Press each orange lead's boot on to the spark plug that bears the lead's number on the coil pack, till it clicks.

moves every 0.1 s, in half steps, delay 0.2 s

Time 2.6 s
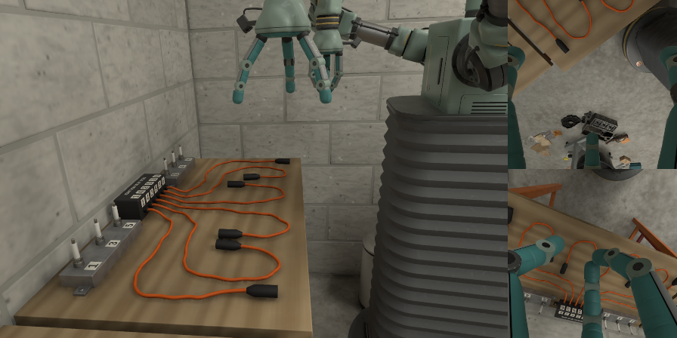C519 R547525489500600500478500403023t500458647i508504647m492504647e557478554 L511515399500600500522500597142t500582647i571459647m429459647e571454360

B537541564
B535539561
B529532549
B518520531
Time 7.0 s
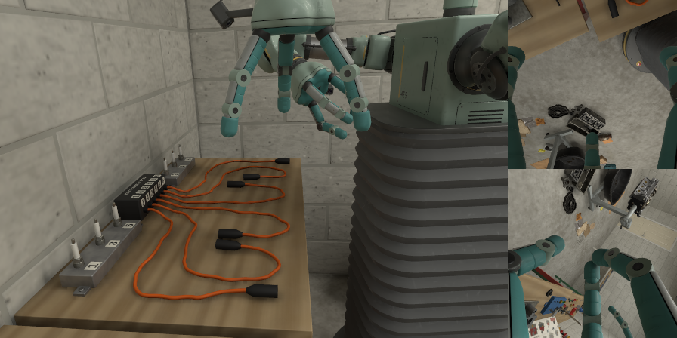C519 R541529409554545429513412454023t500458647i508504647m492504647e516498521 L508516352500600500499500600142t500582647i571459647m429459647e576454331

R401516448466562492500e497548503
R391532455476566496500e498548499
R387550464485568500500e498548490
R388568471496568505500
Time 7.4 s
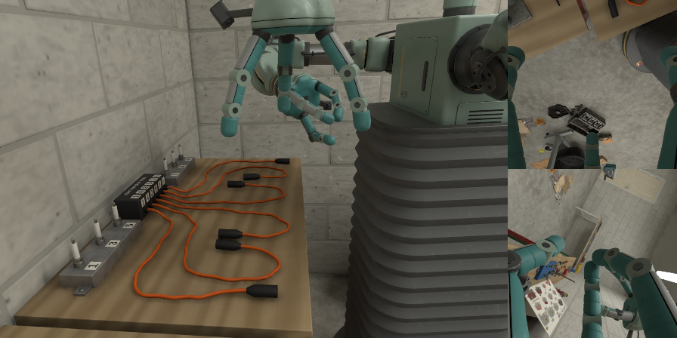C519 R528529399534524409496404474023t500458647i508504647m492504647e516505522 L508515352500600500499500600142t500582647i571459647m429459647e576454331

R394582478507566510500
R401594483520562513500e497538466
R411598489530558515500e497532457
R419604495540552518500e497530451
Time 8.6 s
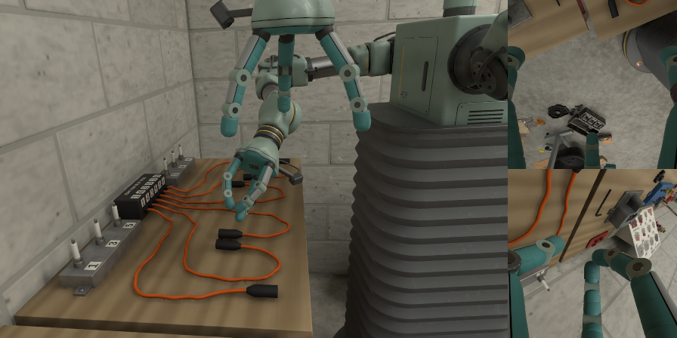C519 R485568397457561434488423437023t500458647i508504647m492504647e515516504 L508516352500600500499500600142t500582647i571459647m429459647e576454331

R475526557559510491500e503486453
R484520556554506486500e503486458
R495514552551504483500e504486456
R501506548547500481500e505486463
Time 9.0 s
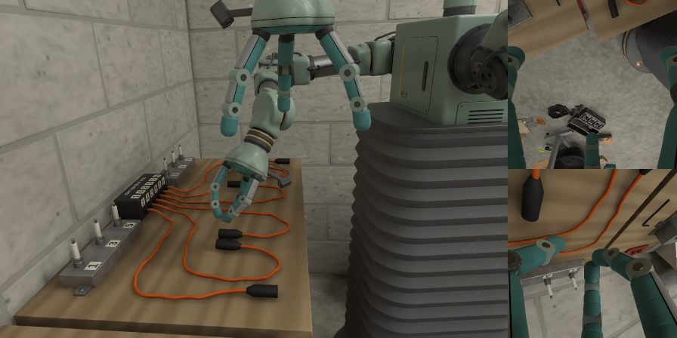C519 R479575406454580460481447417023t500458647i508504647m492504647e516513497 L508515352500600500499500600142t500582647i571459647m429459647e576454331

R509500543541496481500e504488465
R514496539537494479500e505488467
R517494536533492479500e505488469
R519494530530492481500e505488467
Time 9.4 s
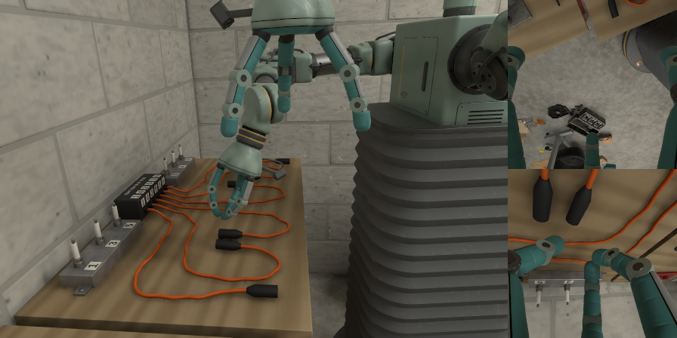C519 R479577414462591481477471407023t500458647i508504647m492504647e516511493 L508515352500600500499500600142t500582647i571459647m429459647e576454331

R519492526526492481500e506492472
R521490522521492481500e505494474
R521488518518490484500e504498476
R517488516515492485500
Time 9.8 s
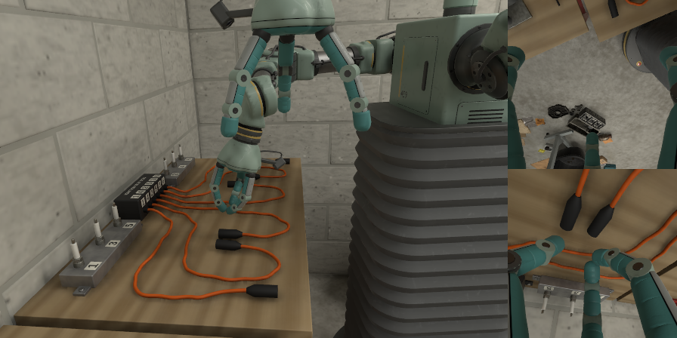C519 R482577419473596495479489403023t500458647i508504647m492504647e517509489 L508516352500600500499500600142t500582647i571459647m429459647e576454331

R517490512512492488500
R513492510508494491500
R510494507505496493500
hold
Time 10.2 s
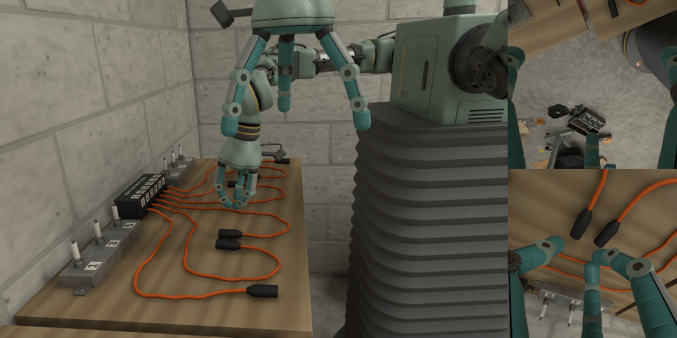C519 R485575421480598501483498401023t500458647i508504647m492504647e517508487 L508515352500600500499500600142t500582647i571459647m429459647e576454331

hold
hold
hold
R503502503
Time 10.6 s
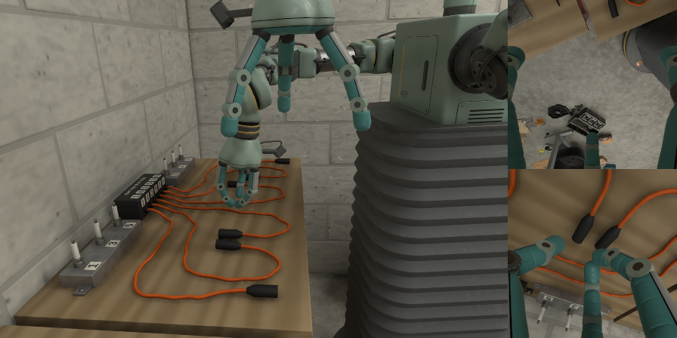C519 R485575421483598503484500401023t500458647i508504647m492504647e517508487 L508516352500600500499500600142t500582647i571459647m429459647e576454331

R503512503
R503546503
R503576503
R503584503
R504570502
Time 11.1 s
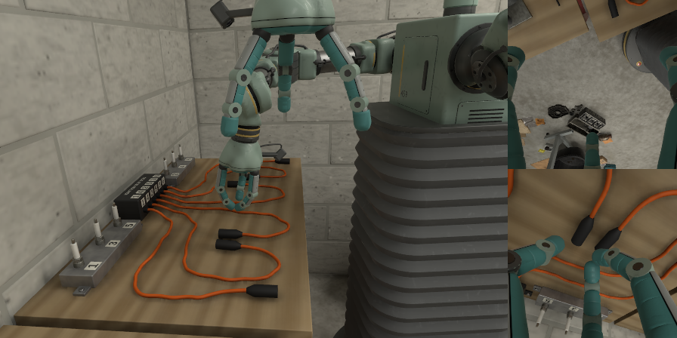C519 R485580421483598503484500401023t500458647i508504647m492504647e517511486 L508515352500600500499500600142t500582647i571459647m429459647e576454331

R504542502
R504520502
hold
hold
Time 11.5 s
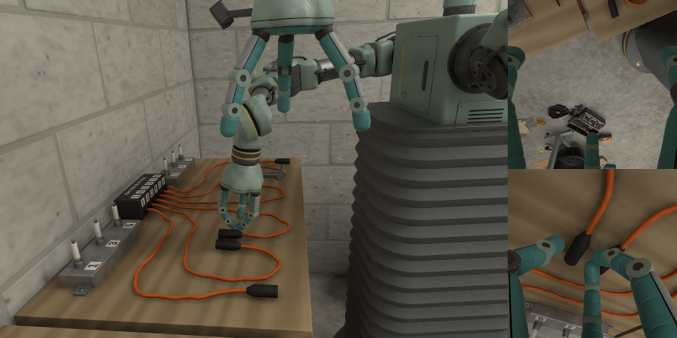C519 R485590421483598503484500401023t500458647i508504647m492504647e518518486 L508516352500600500499500600142t500582647i571459647m429459647e576454331

hold
R502514501t500504500i496498500m504498500
R503530499500498500500t500505500
R503542499t500505500
R503540499t500505500
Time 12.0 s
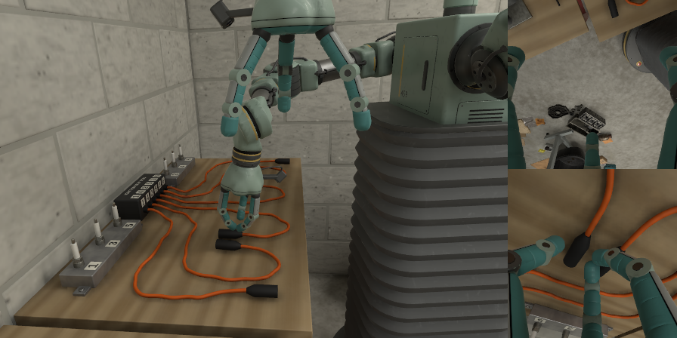C519 R485591421483598503484500401021t500460647i507503647m493503647e519519485 L508515352500600500499500600142t500582647i571459647m429459647e576454331

R502528501t500505500
R504516502t500505500
R503506503t500505500
Rt500502499i494498497m506498497
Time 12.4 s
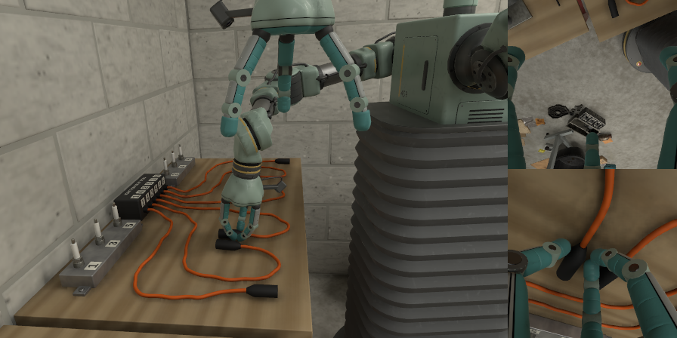C519 R485597421483598503485500401016t500467647i507503648m493503648e520523484 L508516352500600500499500600142t500582647i571459647m429459647e576454331

Rt500506498i488494493m512494493
Rt500511496i482491488m518491488
Rt500511496i482491488m519491488
Rt500511497i482493489m519491488
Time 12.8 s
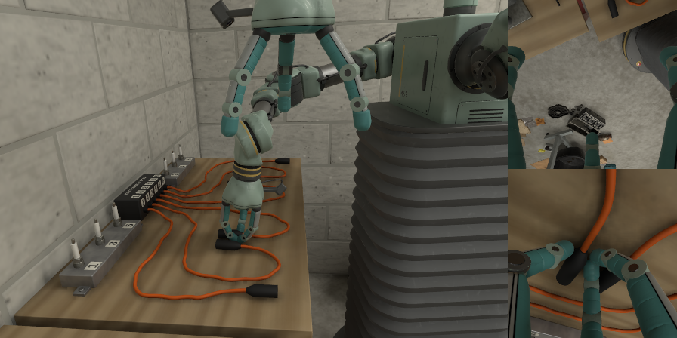C519 R485598421483598503485500401012t500470646i505501647m494502647e520524484 L508515352500600500499500600142t500582647i571459647m429459647e576454331

Rt500510497
hold
Rt500510496i481494488m520491487
Rt500511496
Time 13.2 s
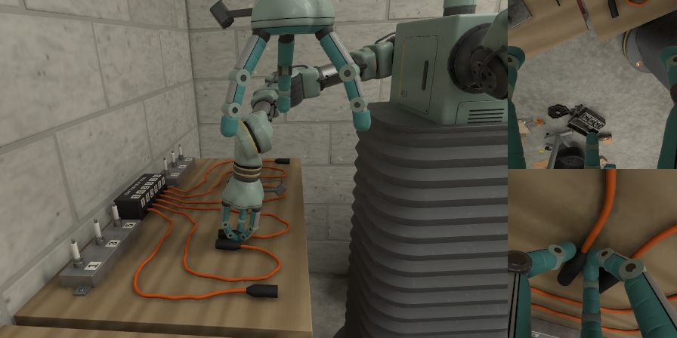C519 R485598421483598503485500401010t500472646i505498646m494501647e520524484 L508515352500600500499500600142t500582647i571459647m429459647e576454331

Rm521490486
Ri480493487
R502494501t500514495i476491483m525488482
R502476501t500524489i467486470m535482468
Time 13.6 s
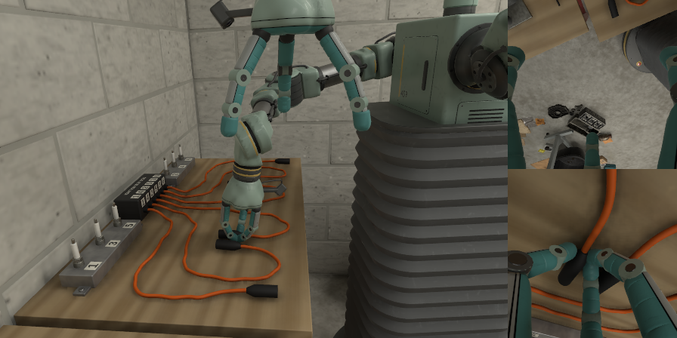C519 R485598421483598503485500401009t500473645i505498646m495501647e520524484 L508515352500600500499500600142t500582647i571459647m429459647e576454331

R501452503t500529485i463483462m539480460
R498408514500494500500t500529484i461483461m539480459
R492370529502482501500t500529484i461484460m539480458
R480354561510454507500t500529483i460484459m540480457
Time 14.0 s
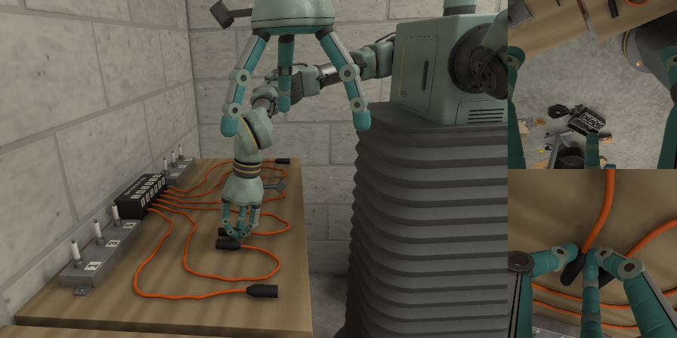C519 R485593421483598503485500401008t500475645i504496646m496499647e519520485 L508516352500600500499500600142t500582647i571459647m429459647e576454331

R468360593519424512500t500530483i460484458m540480456
R460394616530396522500t500531481i459483454m542479452
R459426624538382528500
R459456624548378534500
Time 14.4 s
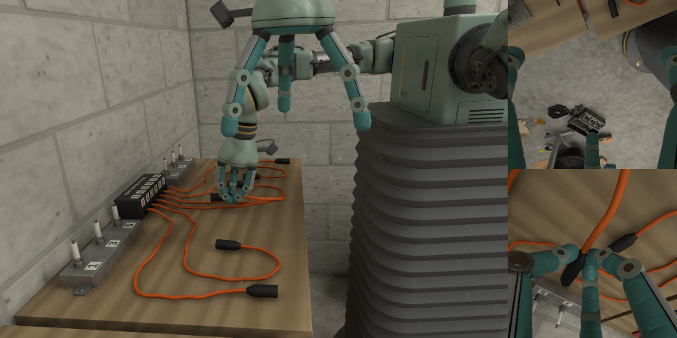C519 R481572432476597503516507402007t500475645i504496645m496499647e515507498 L508515352500600500499500600142t500582647i571459647m429459647e576454331

R461472620557378540500t500531482
R461482618565382541500
R461486618571384542500
R461486618580390542500i459483455
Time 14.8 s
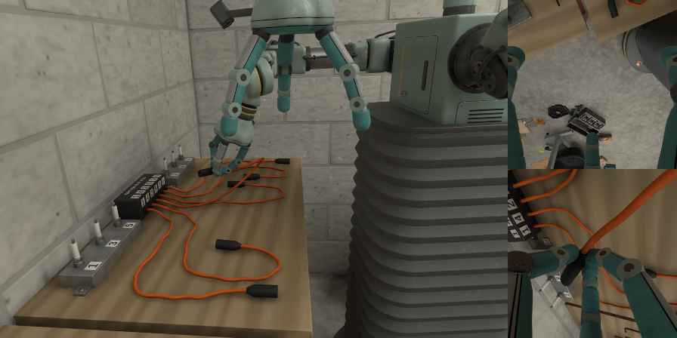C519 R473566451454589506566539436007t500476644i504496645m496499647e515507515 L508516352500600500499500600142t500582647i571459647m429459647e576454331

R461486620586394542500
R461484618593402541500
R461486618601408540500
R461486618608416538500
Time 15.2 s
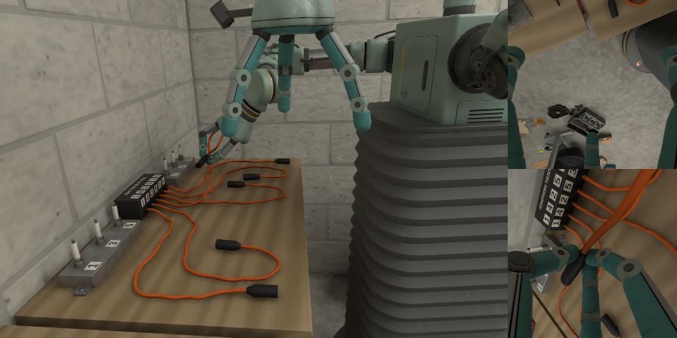C519 R466564469431572509573569501007t500476644i504496645m496499646e518509532 L508515352500600500499500600142t500582647i571459647m429459647e576454331

R460486618614422539500
R459486619618430539500
R457486623623440538500
R447484636621450538500e532488566
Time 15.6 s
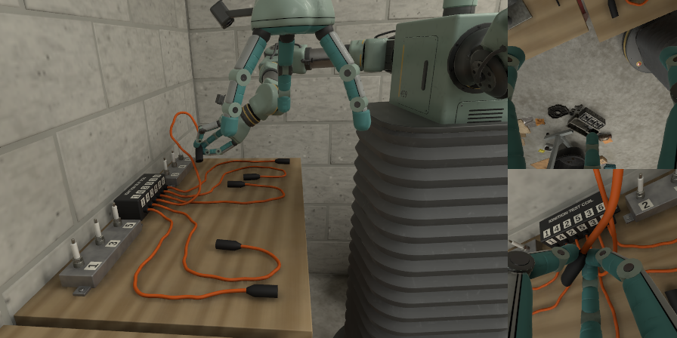C519 R459562486414550511544561566007t500476644i504496645m496499646e523507544 L508515352500600500499500600142t500582647i571459647m429459647e576454331

R433486648616460535500e542508575 Le491500505
R408490650590472528500e542524573 Le490500507
R385496639562482518500e535530555
R368506606535490511500e510532513
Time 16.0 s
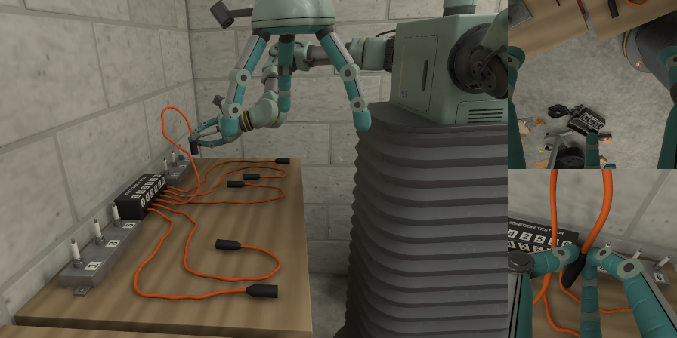C519 R449560507404525512516515598007t500476644i504496645m496498646e528507555 L508516352500600500499500600142t500582647i571459647m429459647e576454331

R365514570e485530474
R393522534
R427528512
R463520504
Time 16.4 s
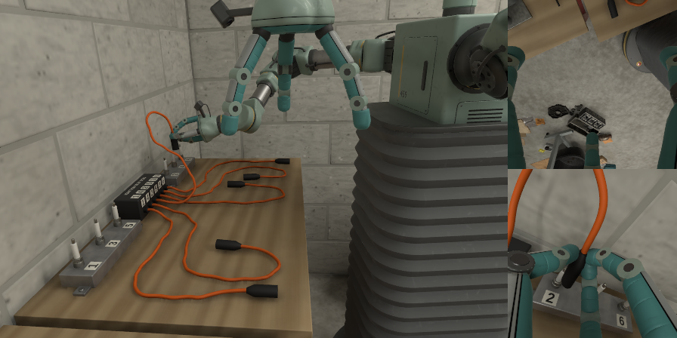C519 R429562521402519511512500599007t500476644i504496645m496498646e529512556 L508515352500600500499500600142t500582647i571459647m429459647e576454331

hold
R497502501
hold
hold
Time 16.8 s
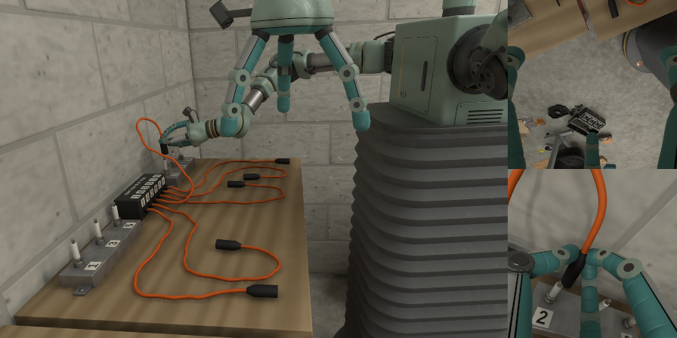C519 R424565522402519511511500599007t500476644i504496645m496498646e527514553 L508515352500600500499500600142t500582647i571459647m429459647e576454331

hold
hold
hold
hold
R503496499
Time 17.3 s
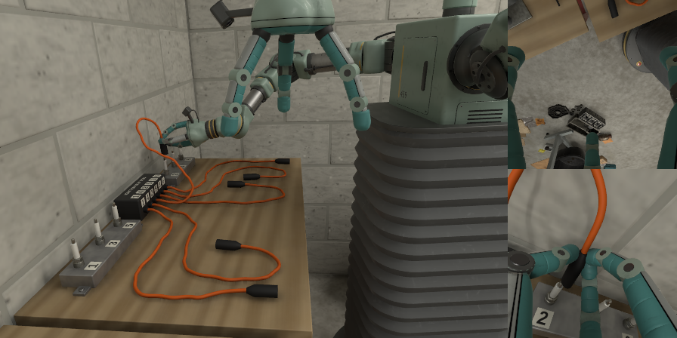C519 R424565521402519511511501599007t500476644i504496645m496498646e527514553 L508516352500600500499500600142t500582647i571459647m429459647e576454331

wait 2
R502498501494502504500
R503500503487502505500
R503502503482504507500
R503504503480504506500
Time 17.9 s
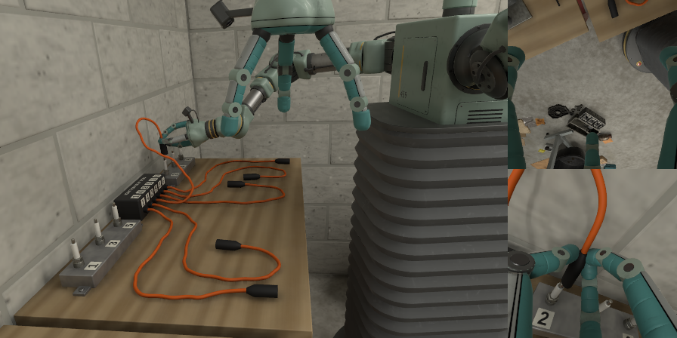C519 R424565521402518511512502599007t500476644i504496645m496498646e527515552 L508515352500600500499500600142t500582647i571459647m429459647e576454331

R501510503
R502516501
R502522501497500503500
R503524499
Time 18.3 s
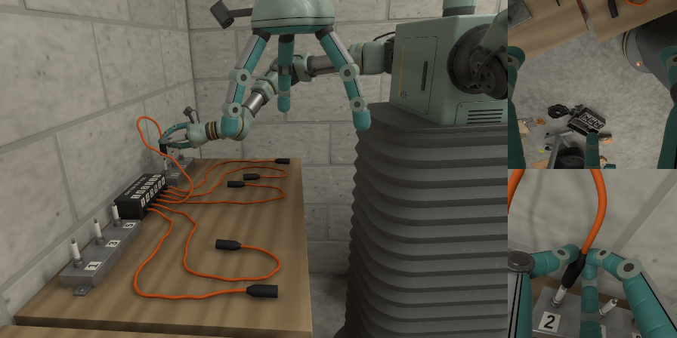C519 R424566522402517512514511598007t500476644i504496645m496498646e528518553 L508515352500600500499500600142t500582647i571459647m429459647e576454331

R504528502
R504530502
R504532502i459482454
R504540502
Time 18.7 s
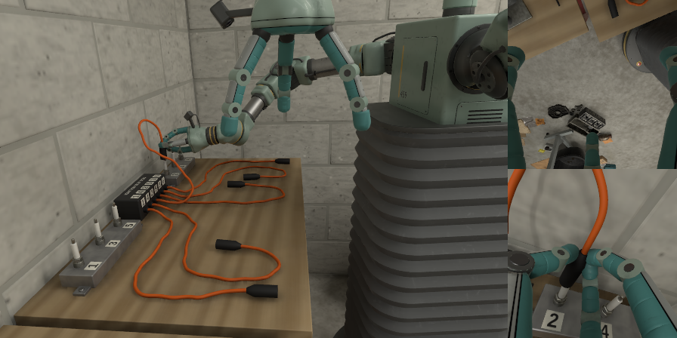C519 R424570521402515511513512598007t500475644i504497646m496499647e527521552 L508515352500600500499500600142t500582647i571459647m429459647e576454331

R505550502
R505552502
R506548501
R510546502
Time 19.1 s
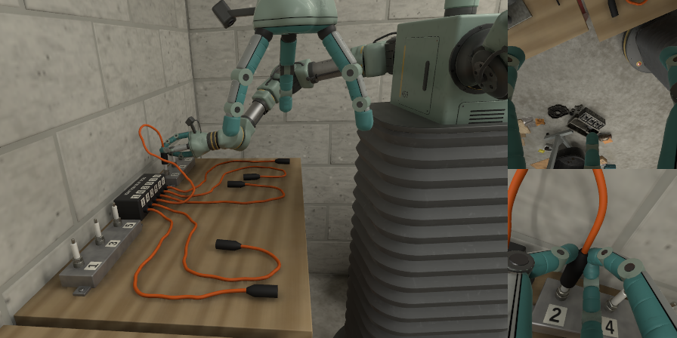C519 R424574521402515511513513598007t500475645i505497646m498500647e527525550 L508515352500600500499500600142t500582647i571459647m429459647e576454331

R510550502t500532481i456481452m539478453
R510552502
R507552503
hold
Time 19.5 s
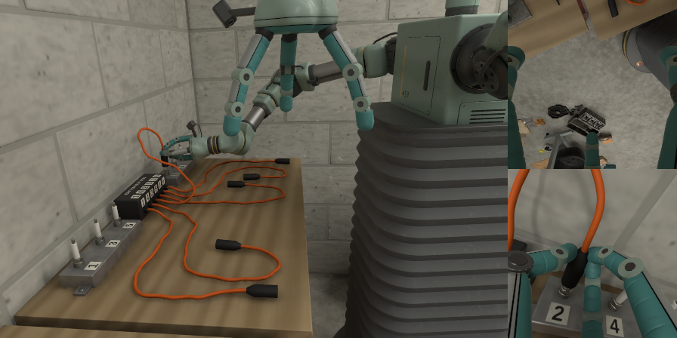C519 R425577521402513511513513598007t500474645i507496647m500501646e527528549 L509515351500600500499500600142t500582647i571459647m429459647e576454331

hold
hold
R503524503m535476455
R502510505
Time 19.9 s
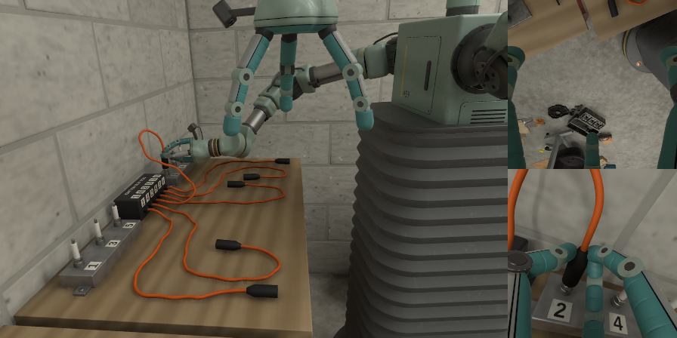C519 R425577521401512511513514598010t500473645i508496647m502502645e528529548 L509515352500600500499500600142t500582647i571459647m429459647e575454331

R500496504
R498486505
R498486505
R498486504
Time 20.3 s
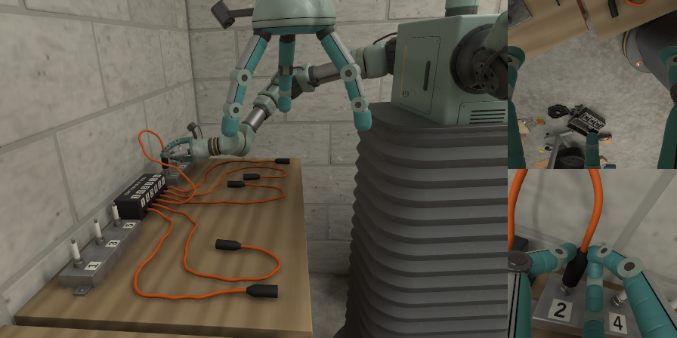C519 R424577521402515511513514598009t500473645i507495647m502502645e528527550 L508516352500600500499500600142t500582647i571459647m429459647e575454331

hold
hold
hold
hold
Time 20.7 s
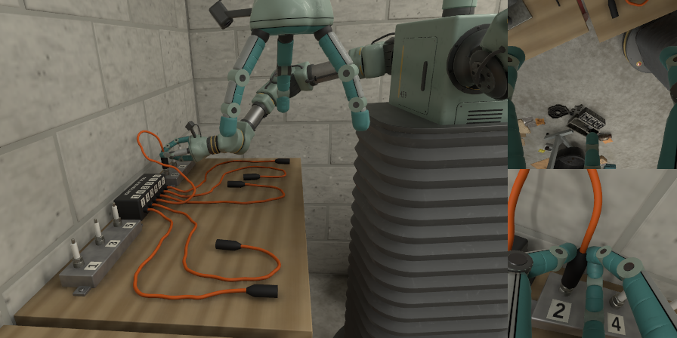C519 R424577521402516511513513598010t500473645i506495646m503504645e528526550 L508515352500600500499500600142t500582647i571459647m429459647e576454331

Ri468484460m527470458
Rt500509496i491496494m512480483
Rt500477501i518510511m482497504
Rt500474501i522513512m483497504
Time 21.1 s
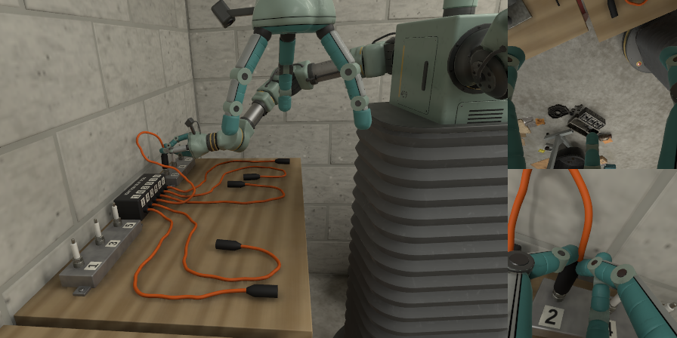C519 R424574523402514512514512598016t500476644i492493639m510507642e528525550 L508515352500600500499500600142t500582647i571459647m429459647e576454331

R505508493t500474500i521515512
Rt500494501i512511507
Rt500506501i499502499
Rt500510501i495498496
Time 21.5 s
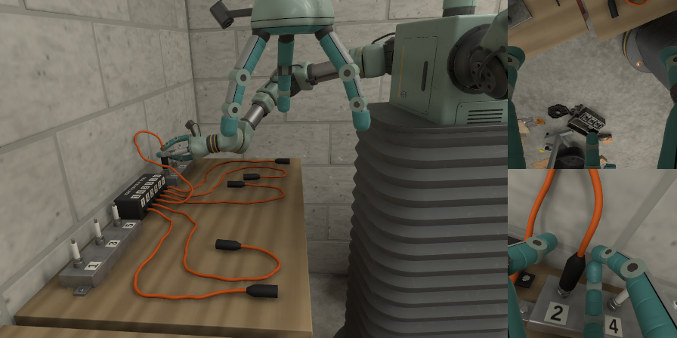C519 R424576521402516511513512598033t500448645i512506652m494505646e527525550 L508516352500600500499500600142t500582647i571459647m429459647e576454331

Rt500507501i495498496
hold
hold
hold
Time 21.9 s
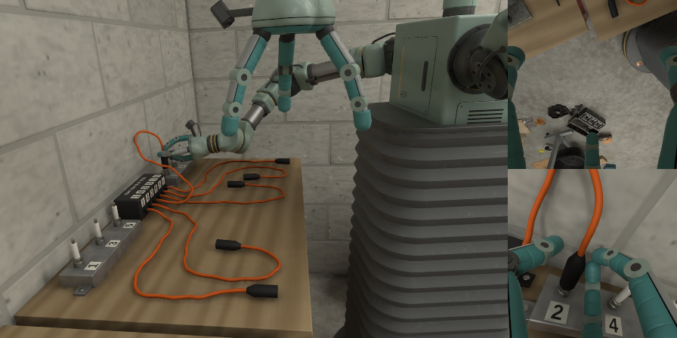C519 R424576521402516511513512598023t500459646i508504648m493504646e528525550 L508515352500600500499500600142t500582647i571459647m429459647e576454331

hold
hold
R522492501
R547488497
R589480482499500497500e521486542
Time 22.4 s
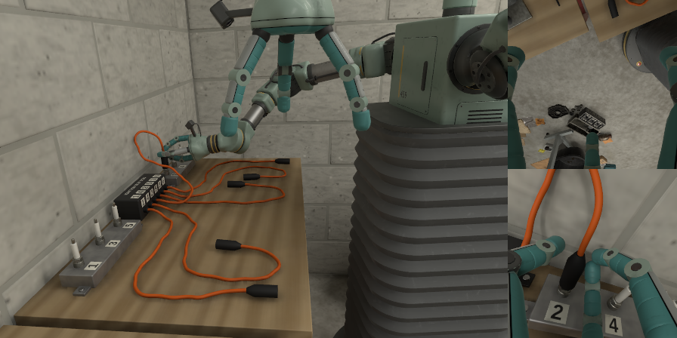C519 R424576521402516511513512598022t500459646i508504648m493504646e528525550 L508515352500600500499500600142t500582647i571459647m429459647e576454331

R621474459499500493500
R629466414498500484500
R620460376498502471500
R601456343496502455500
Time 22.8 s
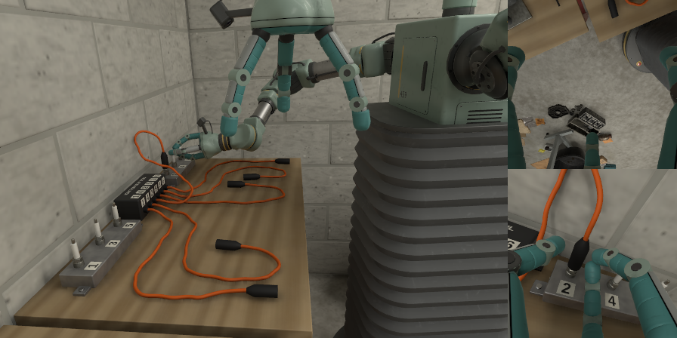C519 R439573517402519511514513598022t500459646i507504648m493504646e531523558 L508515352500600500499500600142t500582647i571459647m429459647e576454331

R588456324494502439500i499500499e442442413
R583460316494500428500e433424388
R582462313492498422500
R583470314493498421500
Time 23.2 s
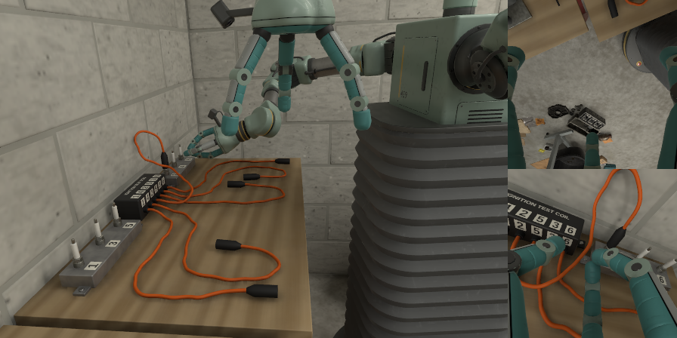C519 R453567492411544511518511598022t500459646i507504647m493504646e525516548 L508515352500600500499500600142t500582647i571459647m429459647e576454331

R583478314492500418500
R583490314492500418500
R582500313492502418500
R581510315491500422500
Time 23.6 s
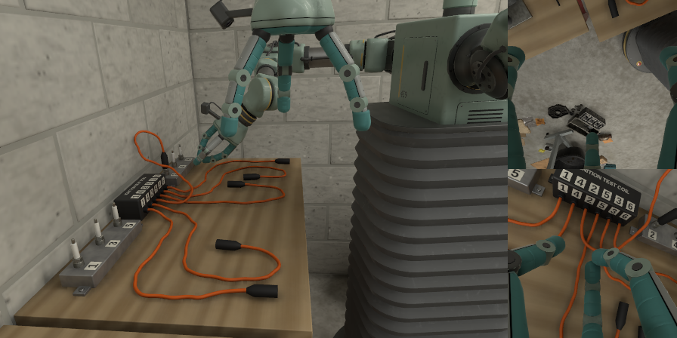C519 R465565464436576509521506598022t500459646i507504647m493504646e517504526 L508516352500600500499500600142t500582647i571459647m429459647e576454331

R580518317491500426500
R579540325490500437500
R575566338493500451500
R560594371496500470500
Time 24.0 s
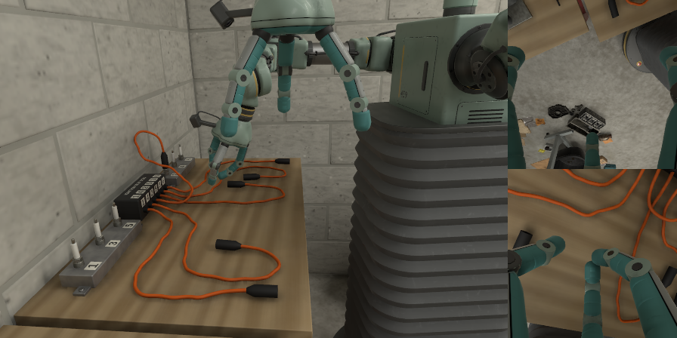C519 R478568436470595506523501597022t500459646i507504647m493504646e515502499 L508516352500600500499500600142t500582647i571459647m429459647e576454331

R544612410
R526604450498500495500
R516582479
R508548492
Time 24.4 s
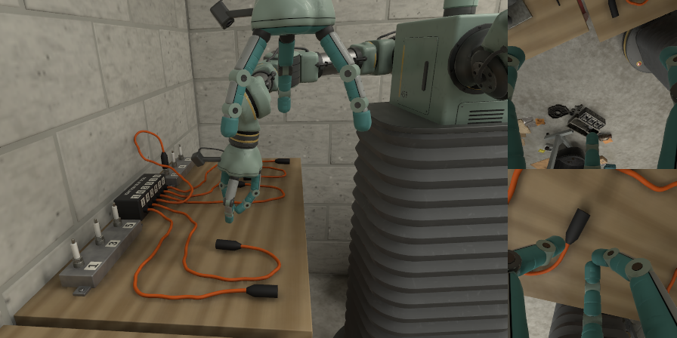C519 R486584418484599505523499597022t500459646i507504647m493504646e519514482 L508516352500600500499500600142t500582647i571459647m429459647e576454331

R504522500
hold
hold
hold
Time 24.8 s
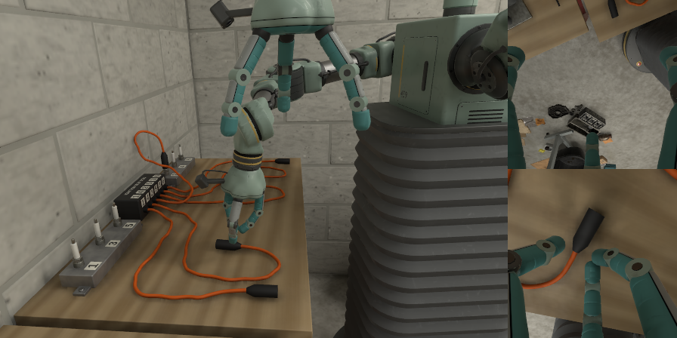C519 R486590417483599504523500597022t500459646i507504647m493504646e520519480 L508515352500600500499500600142t500582647i571459647m429459647e576454331

hold
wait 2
R502496505
R502496505
hold
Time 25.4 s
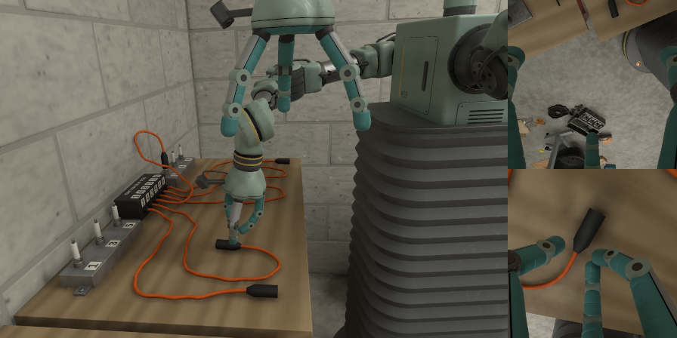C519 R486590417483599504523500597022t500459646i507504647m493504646e520519480 L508515352500600500499500600142t500582647i571459647m429459647e576454331

R502496505
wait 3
R504514502t500504500i496498499m503498500
R504530502t500505500m504498500
R504542500t500505500
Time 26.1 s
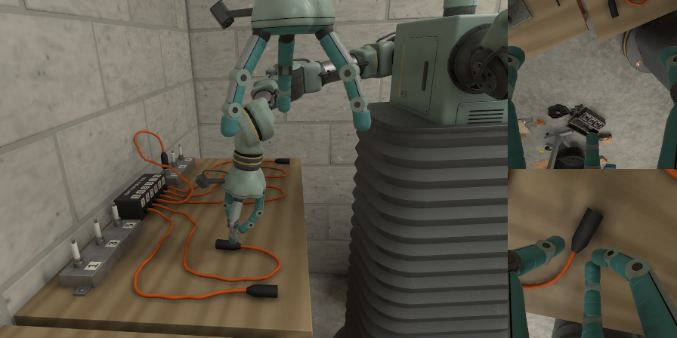C519 R486590417483599504523500597022t500459646i507504647m493504646e520519481 L508515352500600500499500600142t500582647i571459647m429459647e576454331

R504540502t500505500i497499499
R504530502t500505500
Rt500505500
R504506502t500505500
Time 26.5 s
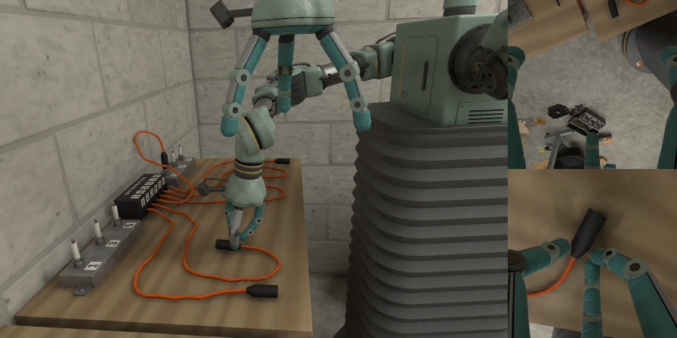C519 R486596417483599504523500597016t500466646i507502648m494503648e521524480 L508516352500600500499500600142t500582647i571459647m429459647e576454331

Rt500503499i492497496m507496496
Rt500508497i485493491m514493491
Rt500508497m514493491
Rt500509497i484493490m515493491
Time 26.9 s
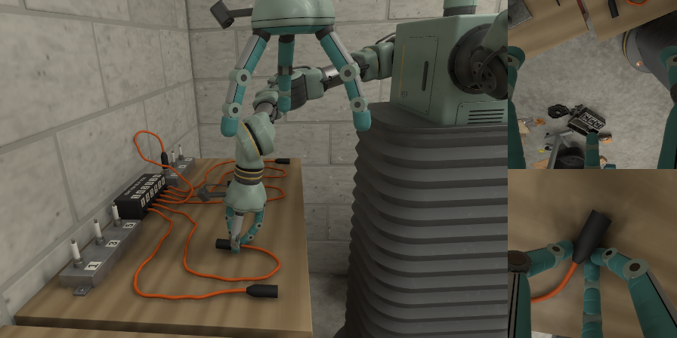C519 R486598417483599504523500597013t500469646i507502647m495502647e521524479 L508515352500600500499500600142t500582647i571459647m429459647e576454331

hold
hold
R503478503t500515494i476489482m522491484
R502452505t500524489i467483471m531486472
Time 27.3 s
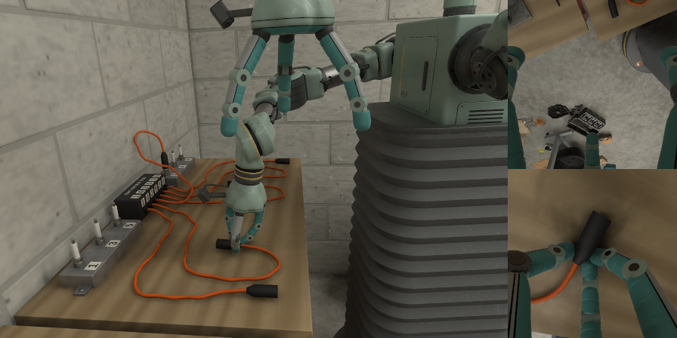C519 R486598417483599504523500597010t500471646i506501647m496499646e521524479 L508515352500600500499500600142t500582647i571459647m429459647e576454331

R498404514497506501500t500525488i465482468m533485469
R493368532497514503500t500525488i464482467m533485469e477408533
R479350567492538508500i464482466m534485468
R470360605486566516500t500526486i462482463m536484465
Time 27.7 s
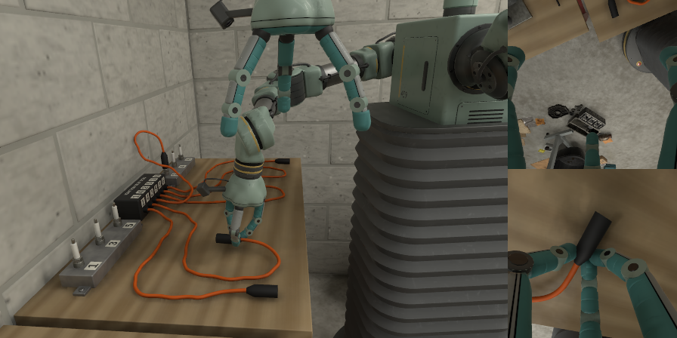C519 R486590418483598504524500597008t500474645i505500646m496497645e519518482 L508516352500600500499500600142t500582647i571459647m429459647e576454331

R461394634479594528500t500528484i461481459m538484461
R459430648472612540500t500531482i459480454m540483456
R459458650465620550500
R460474646458622556500
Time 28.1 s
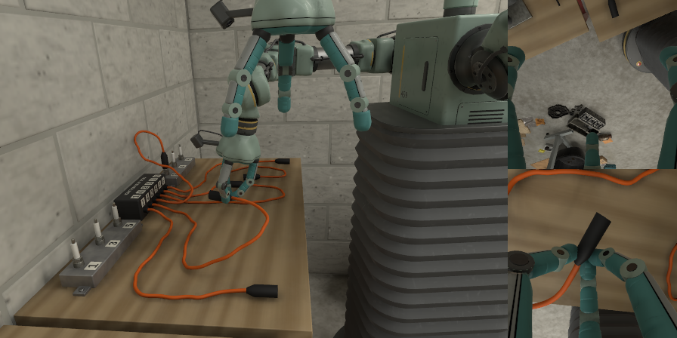C519 R481570432475597504554511583007t500475644i505499646m497496645e515501500 L508515352500600500499500600142t500582647i571459647m429459647e576454331

R463482641448620560500
R463484639440616563500
R463486639430610565500
R461486640423604567500e523540621
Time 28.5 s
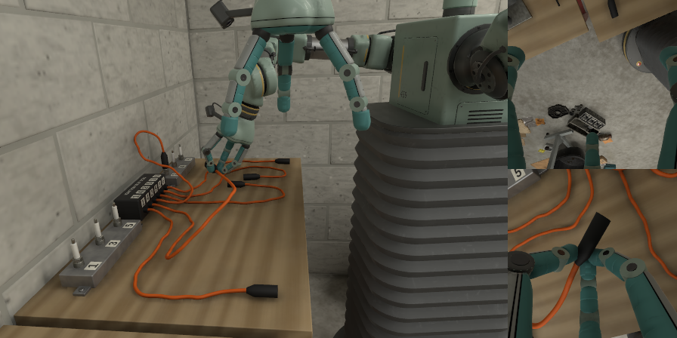C519 R474566455451587507584544532007t500476644i505499646m497496645e516495519 L508515352500600500499500600142t500582647i571459647m429459647e576454331

R461488640415598570500e530568627
R462488638409590569500
R462486638402582571500
R461486640395574570500
